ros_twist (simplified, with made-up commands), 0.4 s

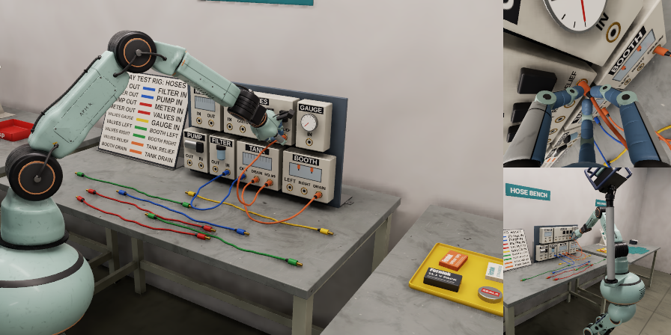R 674 -276 235, 82 -1 -58, -58 1 -82, 13, tips 0 -15 146, 12 7 146, -13 8 146. Base. Camera -787 -1092 748, 79 50 -35, 53 -85 1

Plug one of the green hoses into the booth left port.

twist: {linear: {x: -0.068, y: -0.001, z: 0.060}, angular: {x: 0.06, y: -0.01, z: -0.19}}
gripper: {position: 0.026}
thumb: {thumb_x: 0.000, thumb_y: -0.003, thumb_z: 0.000}
index: {index_x: 0.003, index_y: 0.002, index_z: 0.001}
middle: {middle_x: -0.003, middle_y: 0.001, middle_z: 0.001}
cmd_vel: {linear: {x: 0.000, y: 0.000}, angular: {z: 0.000}}
